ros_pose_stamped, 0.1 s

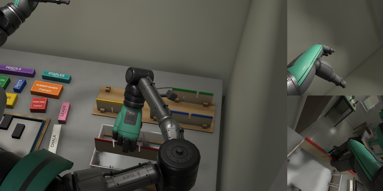R 376 -225 141, -8 11 -99, -95 -30 5, 0, tips 15 38 124, 24 52 126, 6 52 125, -10 42 59, -22 41 53. L 502 32 555, 58 -81 12, -78 -59 -23, 96, tips 15 12 123, 21 -106 124, 4 -106 125, -13 -107 122, -28 -104 102. Camera -200 -545 1158, 58 28 -76, 45 -89 2
right_pose: {position: {x: 0.3764, y: -0.2248, z: 0.1409}, orientation: {x: -0.804, y: 0.591, z: 0.064, w: 0.019}}
right_gripper: {position: 0.0000}
right_thumb: {thumb_x: 0.0154, thumb_y: 0.0382, thumb_z: 0.1242}
right_index: {index_x: 0.0244, index_y: 0.0524, index_z: 0.1255}
right_middle: {middle_x: 0.0060, middle_y: 0.0521, middle_z: 0.1251}
right_ring: {ring_x: -0.0101, ring_y: 0.0415, ring_z: 0.0591}
right_little: {little_x: -0.0216, little_y: 0.0410, little_z: 0.0532}
left_pose: {position: {x: 0.5016, y: 0.0324, z: 0.5554}, orientation: {x: 0.551, y: -0.371, z: 0.700, w: 0.262}}
left_gripper: {position: 0.0960}
left_thumb: {thumb_x: 0.0151, thumb_y: 0.0120, thumb_z: 0.1231}
left_index: {index_x: 0.0211, index_y: -0.1056, index_z: 0.1242}
left_middle: {middle_x: 0.0040, middle_y: -0.1062, middle_z: 0.1253}
left_ring: {ring_x: -0.0126, ring_y: -0.1069, ring_z: 0.1215}
left_little: {little_x: -0.0281, little_y: -0.1044, little_z: 0.1022}

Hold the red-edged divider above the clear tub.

right_pose: {position: {x: 0.3771, y: -0.2236, z: 0.1325}, orientation: {x: -0.806, y: 0.589, z: 0.062, w: 0.018}}
right_thumb: {thumb_x: 0.0161, thumb_y: 0.0438, thumb_z: 0.1226}
right_index: {index_x: 0.0229, index_y: 0.0493, index_z: 0.1243}
right_middle: {middle_x: 0.0063, middle_y: 0.0500, middle_z: 0.1237}
right_ring: {ring_x: -0.0102, ring_y: 0.0418, ring_z: 0.0592}
right_little: {little_x: -0.0212, little_y: 0.0410, little_z: 0.0529}
left_pose: {position: {x: 0.5016, y: 0.0325, z: 0.5553}, orientation: {x: 0.551, y: -0.371, z: 0.700, w: 0.262}}
